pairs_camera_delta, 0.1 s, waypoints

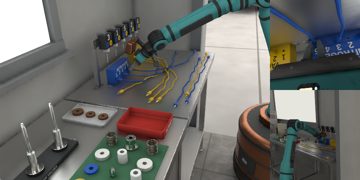R -18 -120 1425, -59 58 56, -37 43 -83, 13. Camera 1349, -6 -90 -44

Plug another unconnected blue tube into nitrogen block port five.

position x=+1 y=+0 z=-2 rotation rx=-0.1 ry=+0.3 rz=-0.3 grip=+11
